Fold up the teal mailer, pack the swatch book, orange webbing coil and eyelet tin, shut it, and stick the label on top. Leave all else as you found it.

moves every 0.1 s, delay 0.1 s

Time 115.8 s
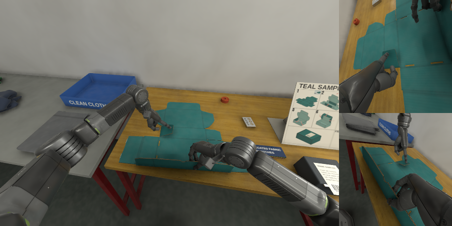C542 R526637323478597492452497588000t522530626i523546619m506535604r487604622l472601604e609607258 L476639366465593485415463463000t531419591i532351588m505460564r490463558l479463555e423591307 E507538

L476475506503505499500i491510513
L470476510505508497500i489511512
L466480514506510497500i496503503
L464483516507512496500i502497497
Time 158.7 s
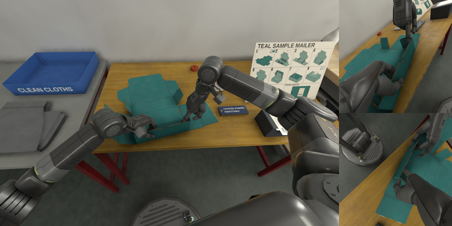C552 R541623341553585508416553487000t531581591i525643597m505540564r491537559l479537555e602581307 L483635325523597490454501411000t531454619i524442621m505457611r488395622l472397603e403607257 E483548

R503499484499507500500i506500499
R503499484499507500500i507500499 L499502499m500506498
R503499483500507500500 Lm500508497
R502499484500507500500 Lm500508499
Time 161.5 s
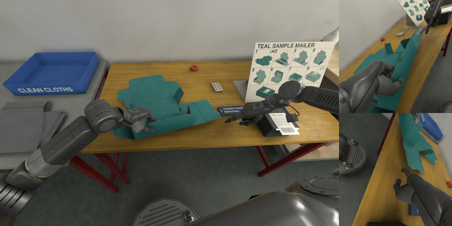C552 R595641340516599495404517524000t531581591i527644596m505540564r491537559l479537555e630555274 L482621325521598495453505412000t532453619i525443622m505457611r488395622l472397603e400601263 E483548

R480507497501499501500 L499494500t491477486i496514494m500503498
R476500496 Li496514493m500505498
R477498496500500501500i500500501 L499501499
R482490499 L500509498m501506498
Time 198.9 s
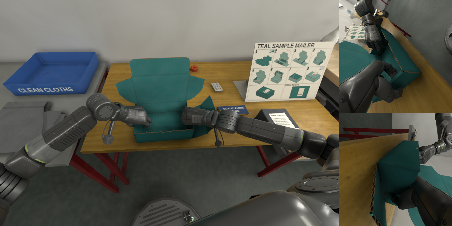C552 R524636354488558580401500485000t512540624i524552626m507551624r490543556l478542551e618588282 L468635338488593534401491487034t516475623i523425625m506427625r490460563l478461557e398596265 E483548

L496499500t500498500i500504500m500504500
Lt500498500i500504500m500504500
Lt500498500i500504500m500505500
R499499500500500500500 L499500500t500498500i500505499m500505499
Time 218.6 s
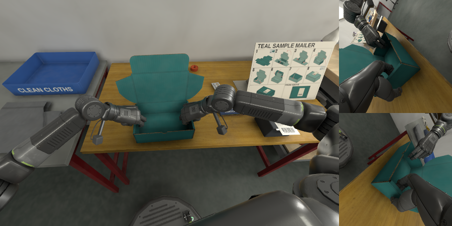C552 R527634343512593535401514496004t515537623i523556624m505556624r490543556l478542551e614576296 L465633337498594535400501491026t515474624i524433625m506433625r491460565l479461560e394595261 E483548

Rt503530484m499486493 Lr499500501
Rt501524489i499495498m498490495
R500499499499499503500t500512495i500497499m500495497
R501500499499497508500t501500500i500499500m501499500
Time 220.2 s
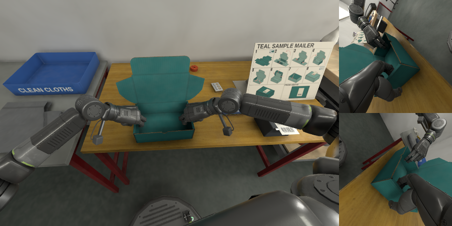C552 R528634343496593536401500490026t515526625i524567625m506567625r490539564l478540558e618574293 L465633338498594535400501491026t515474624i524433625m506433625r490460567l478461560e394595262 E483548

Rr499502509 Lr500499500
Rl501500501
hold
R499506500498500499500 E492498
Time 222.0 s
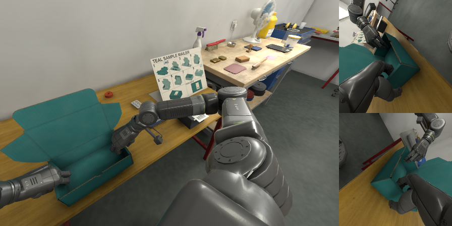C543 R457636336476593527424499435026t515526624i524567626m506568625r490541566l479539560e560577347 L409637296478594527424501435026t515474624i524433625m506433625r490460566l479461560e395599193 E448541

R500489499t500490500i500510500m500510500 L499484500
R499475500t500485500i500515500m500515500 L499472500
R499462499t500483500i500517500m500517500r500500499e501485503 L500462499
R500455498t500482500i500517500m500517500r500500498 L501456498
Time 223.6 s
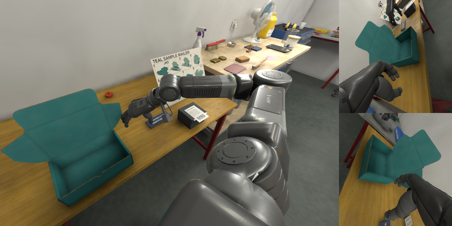C543 R476611352491597521401493489084t515497625i524596625m506596625r490541567l479539560e581556339 L394608259483598511474507404026t515474624i524433625m506433625r490460566l478461560e393583156 E448541

R513501519496517500500 L485497463499483495500
R512502520496517500500 L485497463499483495500
R512502522496517500500 L484498463498482494500
R511502523496518500500 L484498463498482494500
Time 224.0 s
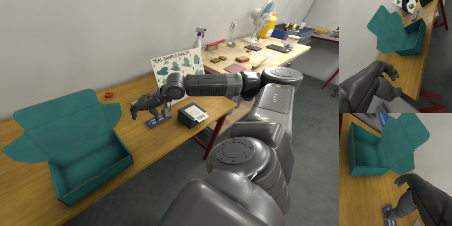C543 R482612361495598517401493515084t515497625i524596625m506596625r490541567l479539560e584554337 L388608243488599506501506400026t515474624i524433625m506433625r490460566l478461560e399575140 E448541

R509503523496517500500 L485497464499483495500
R508503523496517500500 L485498463499483495500
R508504524496517500500 L484498463498483495500
R508504524496517500500 L484498463498483495500
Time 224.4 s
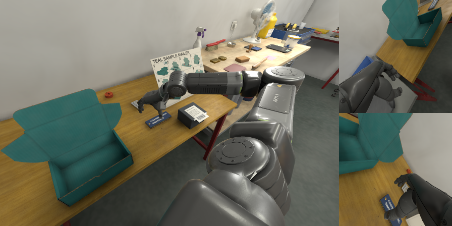C543 R486614371498599511409494541084t515497625i524596625m506596625r490541567l479539560e583554338 L382607227495600502527503404026t515474624i524433625m506433625r490460566l479461560e407563127 E448541

R508504524496517500500 L484497463499482495500
R508504524496518500500 L487498470499485496500
R508504524496518500500 L494499484
R508504525497517500500
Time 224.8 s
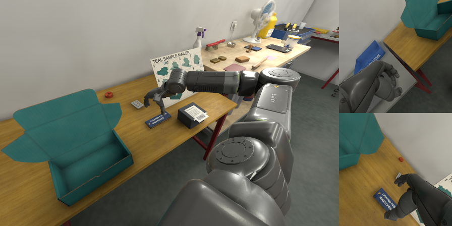C543 R490616383500600504425498566084t515497625i524596625m506596625r490541567l479539560e582555339 L377606215500600500546500411026t515474624i524433625m506433625r490460566l478461560e414551120 E448541

R508504525496517500500
R506509520497514500500
R503518510499507500500
R501526502
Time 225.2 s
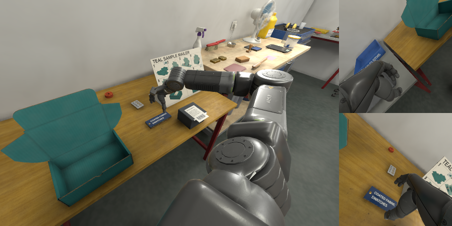C543 R493622389500600500436500577084t515497625i524596625m506596625r490541567l479539560e580558340 L377606215500600500545500411026t515474624i524433625m506433625r490460566l478461560e414551120 E448541

R500528500
R500523500
R500512500
hold
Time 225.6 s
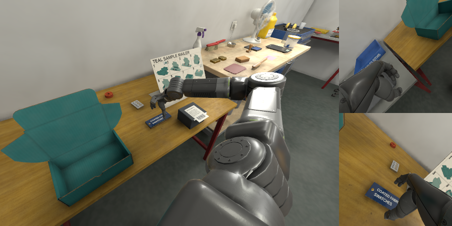C543 R493630389500600500436500577084t515497625i524596625m506596625r490541567l479539560e578560341 L377606215500600500545500411026t515474624i524433625m506433625r490460566l478461560e414552120 E448541

R499499499
L499500500
R499505500t500501500i500499500
R498516501t500507501i500495501m500496500r500500498l500500499
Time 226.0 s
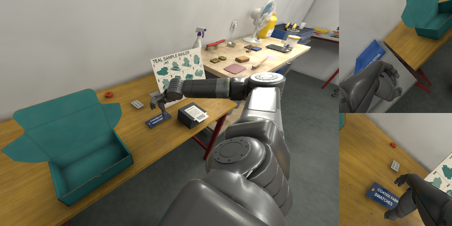C543 R493631389500600500436500577083t515497625i524596625m506596625r490541567l479539560e578560341 L377606215500600500545500411026t515474624i524433625m506433625r490460566l478461560e414552120 E448541

R497524502t500501500i500498500m500498500r500500499l500499500
R498525502t500504500i500497500m500498500
R498522501t500514501i499493501m500493500r500500498l500500498
R499519500t500498500i499500500m500499500r500499500l500501500
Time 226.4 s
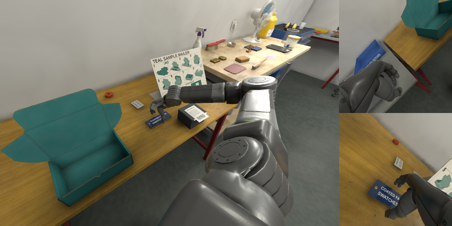C543 R492642390500600500436500577067t515508626i523589626m506590625r490541565l479539558e575565343 L377606215500600500545500411026t515474624i524433625m506433625r490460566l478461560e414552120 E448541

R499514499t500495499i500503500m500502500r500500501l500500501
hold
R500501500t500498499
hold
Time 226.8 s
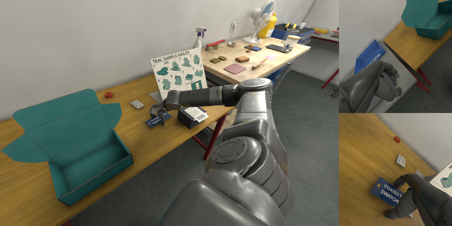C543 R492645390500600501436499577077t515501624i523593626m506592625r490540566l479539560e574566343 L377606215500600500545500411026t515474624i524433625m506433625r490460566l478461560e414552120 E448541

Rm500503500
Rt500505500i500497499m500495500
hold
Rt500505500i500496500
Rt500505500i500494500m500495500
Rt500505500i500494500m500495500
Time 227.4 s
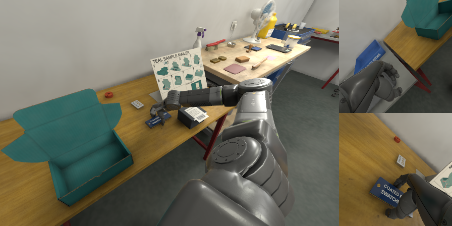C543 R492645390500600501436500577068t515505624i523588625m506588625r490540566l479539560e574566343 L377606215500600500545500411026t515474624i524433625m506433625r490460566l478461560e414552120 E448541

Rt500505500i500495500m500495500
Rt500505500i500494500m500495500
Rt500505500m500495500
Rt500505500i500495500m500495500
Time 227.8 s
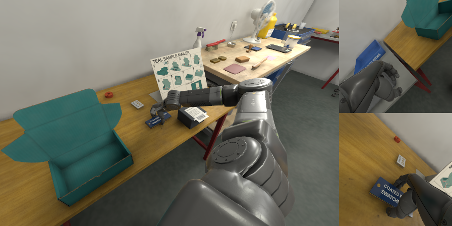C543 R492645390500600501436500577058t515509624i523583625m506582625r490540566l479539560e574566343 L377606215500600500545500411026t515474624i524433625m506433625r490460566l478461560e414552120 E448541

Rt500505500i500495500m500496500
Rt500505500i500495500m500495500
Rt500500501i500495500m500501500
Ri500499500
Rt500508500i500498500m500497500r500500499l500500499
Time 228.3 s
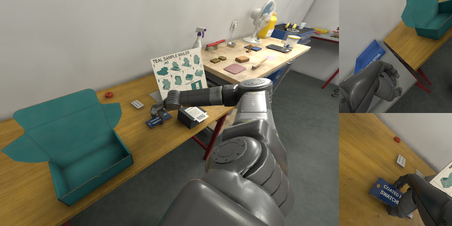C543 R492644390500600501436500577053t515511625i524578625m506579625r490540566l479539560e574566343 L377606215500600500545500411026t515474624i524433625m506433625r490460566l478461560e414552120 E448541

Rt501517498i499493500m500492499r500500497l501500497
Rt502524496i499489499m500489498
Ri499489498r500500497l501501497
Rt501523496i499487498m499488497r500500497l501500497
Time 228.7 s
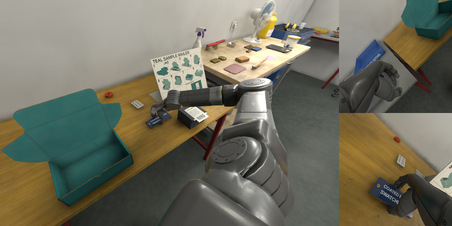C543 R491644390500600500436500577050t515513625i524578626m507578625r490540564l479539557e574566343 L377606215500600500545500411026t515474624i524433625m506433625r490460566l478461560e414552120 E448541

Rl500500498
Rr500500497l500500498
hold
Rm500488497r499500497l500501498 E506501
E527504
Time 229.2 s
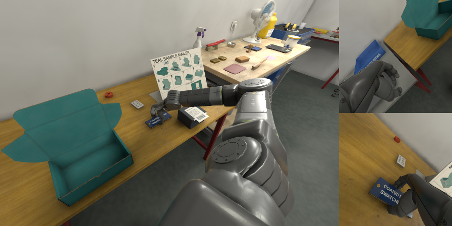C543 R492644390500600500436500577049t515514625i524578625m506578625r491540560l479539554e574566343 L377606215500600500545500411026t515474624i524433625m506433625r490460566l478461560e414552120 E448541

E559510
Rr500501498l500501498 E592516
E617520
E626522
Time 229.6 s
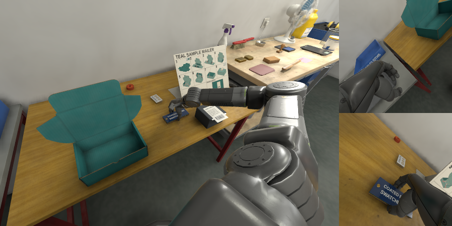C547 R535643387500600500459500591049t515514625i524578625m506578625r490541557l478541552e602565320 L378605249500600500520500402026t515474624i524433625m506433625r490460566l478461560e389550148 E463543

Rr500502499l500501500 E619520
E596517
E563511
hold
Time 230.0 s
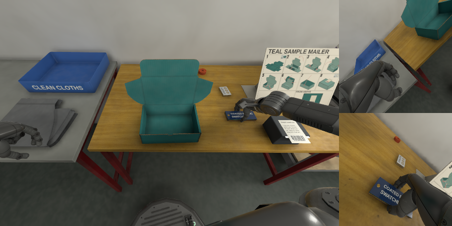C552 R606641353500600500507500600049t515514625i524578625m506578625r490543556l478542551e634563262 L402603305500600500471500404026t515474624i524433625m506433625r490460566l478461560e364548211 E491548

hold
hold
hold
hold
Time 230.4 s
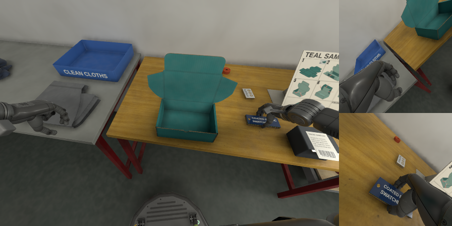C553 R615641345500600500514500599049t515514625i524578625m506578625r490543556l478542551e636562252 L408602312500600500464500407026t515474624i524433625m506433625r490460566l478461560e363548221 E495549

hold
R501495499500499500500
R501487498
R501475499
R500467500
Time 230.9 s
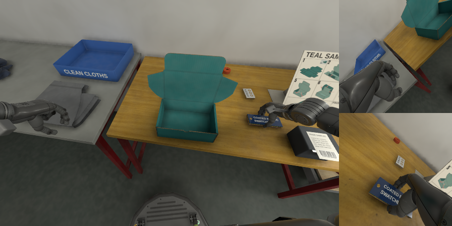C553 R615636344500600500513500599049t515513625i524578625m506578625r490543556l478542551e636560250 L408602312500600500464500407026t515474624i524433625m506433625r490460566l478461560e363548221 E495549

R500463500
R497463499
R482469493
R464476486
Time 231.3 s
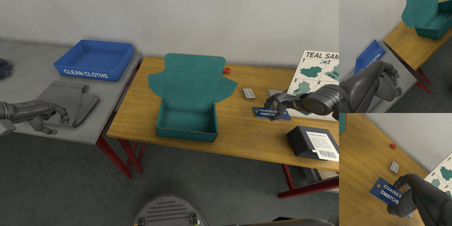C553 R610620342500600500513500599049t515513625i524578625m506578625r490543556l478542551e637555247 L408602312500600500464500407026t515474624i524433625m506433625r490460566l478461560e363548221 E495549

R456480483
R455480483
R454480484
R454482485
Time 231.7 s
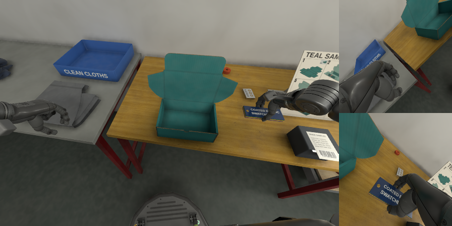C553 R591612335501600501514499599049t515513625i524578625m506578625r490543556l478542551e637555248 L408602312500600500464500407026t515474624i524433625m506433625r490460566l478461560e363548221 E495549

R454485489e495511523
R451488493e491515533
R450491499e486522541
R449496503499499500500
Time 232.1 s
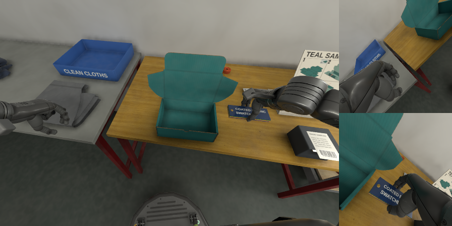C553 R569607332501600501513499599049t515513625i524578625m506578625r490543556l478542551e633562261 L408602312500600500464500407026t515474624i524433625m506433625r490460566l478461560e363548221 E495549

R448498506
R450499508
R451500509
R450500509
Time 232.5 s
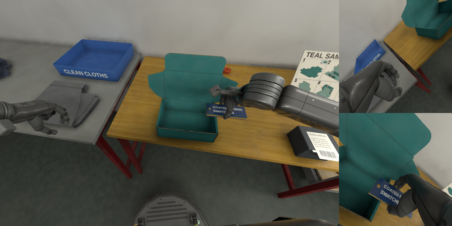C553 R551607335501600500513500599049t515513625i524578625m506578625r490543556l478542551e620573282 L408602312500600500464500407026t515474624i524433625m506433625r490460566l479461560e363548221 E495549

R449500508e457513542
R449500508e456509538
R451500508e455507533
R453503507e456506528
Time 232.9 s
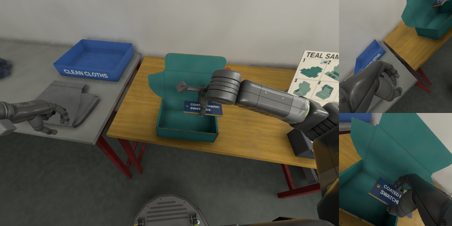C553 R529608339501600500513500599049t515513625i524578625m506578625r490543556l478542551e601578299 L408603312500600500464500407026t515474624i524433625m506433625r490460566l478461560e364548221 E495549

R471517504e474511512
R491532501
R502539500
R504540499
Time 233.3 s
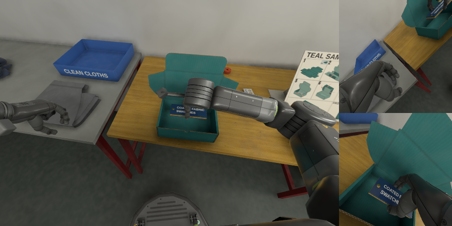C553 R521619340501600500513500599049t515513625i524578625m506578625r490543556l478542551e595584300 L408602312500600500464500407026t515474624i524433625m506433625r490460566l479461560e364548221 E495549

R502539499
R501537499
R501528499e502509494
R501518500
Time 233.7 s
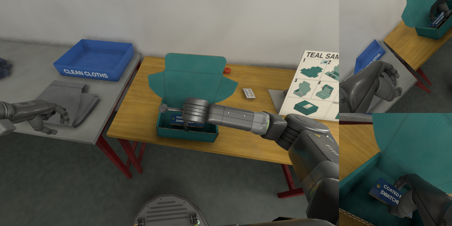C553 R521635340501600500513500599049t515513625i524578625m506578625r490543556l478542551e595591297 L408602312500600500464500407026t515474624i524433625m506433625r490460566l478461560e364548220 E495549

R501513500
R501512499
R502507499
hold
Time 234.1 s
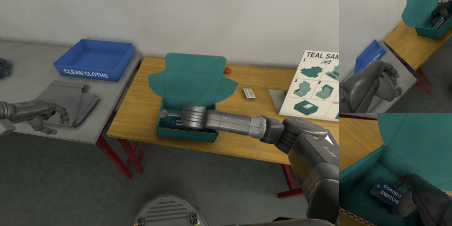C553 R521640340501600500513500599049t515513625i524578625m506578625r490543556l478542551e595592296 L408602312500600500464500407026t515474624i524433625m506433625r490460566l478461560e364548221 E495549

hold
R501501500t501512499i499494499m500494499
Rt500499500i500499500m500499500
Ri500501500m500501500
Rt500499500i500502500m500502500
Rt500499500i500503500m500503500
Rt500498500i500504500m500503500
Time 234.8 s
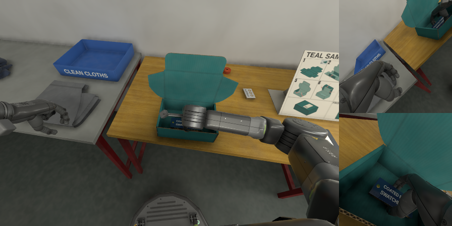C553 R521640340500600500513500599054t515511625i524580625m506580625r490543556l478542551e595592296 L408602312500600500464500407026t515474624i524433625m506433625r490460566l479461560e364548221 E495549

Rt500492500i500510500m500510500r500500503l501498502
Rt500485499i500517499m500517499r500499504l500499503
Rt501482499i500520499m500520499r500498507l501498505
Rt500492499i500513499m500516499l500499504
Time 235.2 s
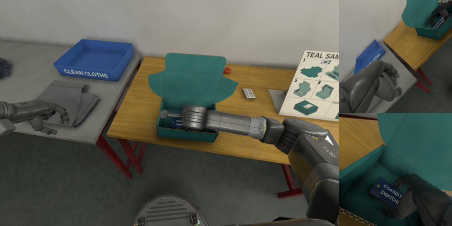C553 R521640340501600500513500599084t515497624i524597625m506595624r490541560l478540554e595592296 L408602312500600500464500407026t515474624i524433625m506433625r490460566l478461560e364548221 E495549

Rt500499500i500501500m500510499r500501503l500500502
Rt500503501i500495501m500505500r500500502l500500502
Rm500501501r500500502
Rt500507501i500497501m500495502r500499502l501499502
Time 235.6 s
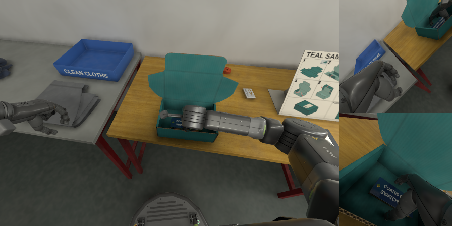C553 R521640340501600500513500599090t515496625i524598625m506605624r490541565l478540558e595592296 L408602312500600500464500407026t515474624i524433625m506433625r490460566l478461560e364548221 E495549

Rt500515501i500494501m500490501r500500499l501500499
Rt501522501i500490502m500485501r500500497l501500497
Rt501520500i499491501m500487500
Rt501510500i500495500r500500497l500500498
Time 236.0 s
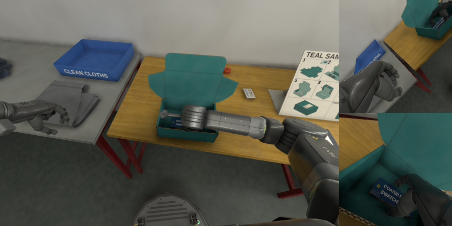C553 R521640340500600500513500599060t515514626i523588627m506590625r490541562l479539556e595592296 L408602312500600500464500407026t515474624i524433625m506433625r490460566l478461560e364548221 E495549

R501497500t500504499i500497499r500500497l500501498
R501490501t500501499i500497499m500498500l500501498
R501478501t499487499i500504499m500502500r500500502l500500502
R501467500t500479499i500511499m500508500
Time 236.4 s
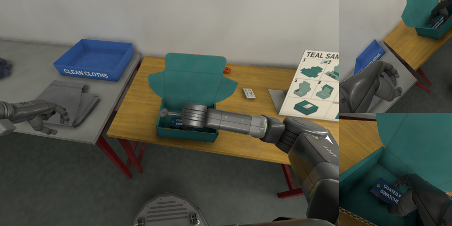C553 R521635340500600500513500599060t515513625i523586626m506588625r490541561l479540554e595591296 L408602312500600500464500407026t515474624i524433625m506433625r490460566l478461560e364548220 E495549

R501459500t500484499r500500503e500482510
R501456500r500500502l500500502e500479511
R501454500t500499500r500500502e498479511
R501454500r500500502l500500502e497480511
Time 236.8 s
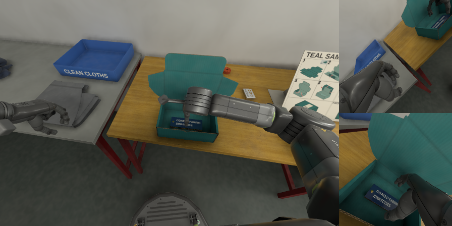C553 R521615340500600500513500599084t515497624i523596625m506596625r490541564l478540558e595583301 L408603312500600500464500407026t515474624i524433625m506433625r490460566l478461560e364548221 E495549

R512461498
R531476494r500500501
R545485492l501500501
R549488491
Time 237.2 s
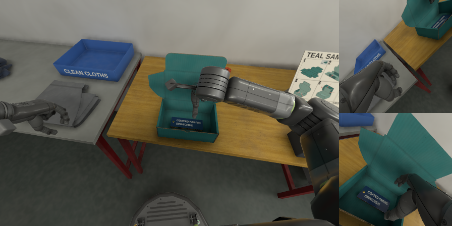C553 R532605338501600500513500599084t515497624i523596625m506596625r490541566l479540559e604577297 L408603312500600500464500407026t515474624i524433625m506433625r490460566l478461560e364548220 E495549

R548488492
R548488492
R547488492e539480461
R548487492
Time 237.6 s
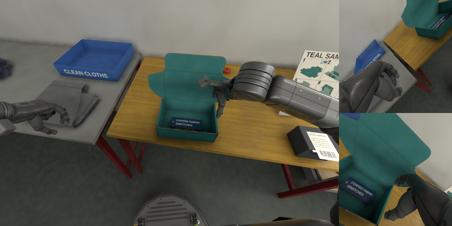C553 R552600334501600500513500599084t515497624i523596625m506596625r490541566l479540560e621570282 L408602312500600500464500407026t515474624i524433625m506433625r490460566l478461560e363548221 E495549

R549487492
R548488492
R545486499
R540482510 L500499500
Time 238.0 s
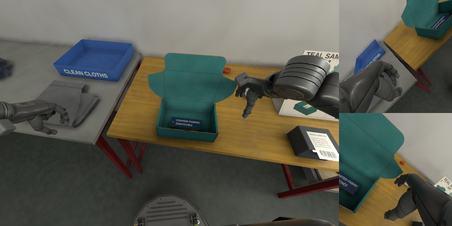C553 R575593333501600500513500599084t515497624i523596625m506596625r490541566l479540560e633561263 L408602312500600500464500407026t515474624i524433625m506433625r490460566l478461560e363548221 E495549

R526481524
R505484537
R489486545
R483487547e476509547
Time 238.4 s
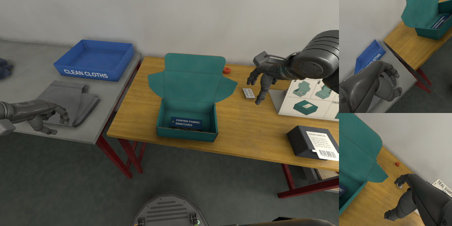C553 R577587346500600500512500599084t515497624i523596625m506596625r490541566l479540560e630562270 L408602312500600500464500407026t515474624i524433625m506433625r490460566l478461560e363548221 E495549

R482487546e474504544
R482487544e472500541
R486490533e477500530
R493495516
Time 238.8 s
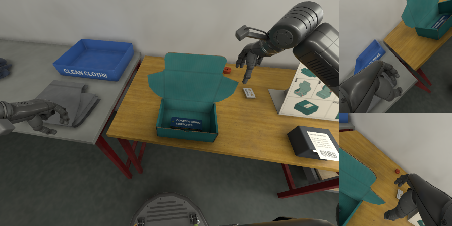C553 R570582363501600499513501599084t515497624i523596625m506596625r490541566l479540560e619563287 L408602312500600500464500407026t515474624i524433625m506433625r490460566l479461560e364548220 E495549

R499498503
hold
hold
hold
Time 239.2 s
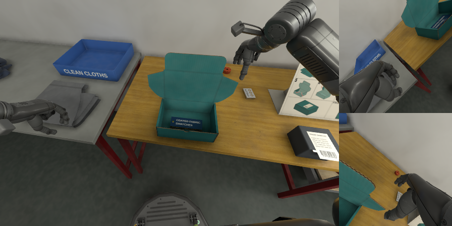C553 R570582364501600500513500599084t515497624i523596625m506596625r490541566l479540560e618563288 L408602312500600500464500407026t515474624i524433625m506433625r490460566l478461560e363548220 E495549

hold
R501500500
R501500500
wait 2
B501497501
B505490503
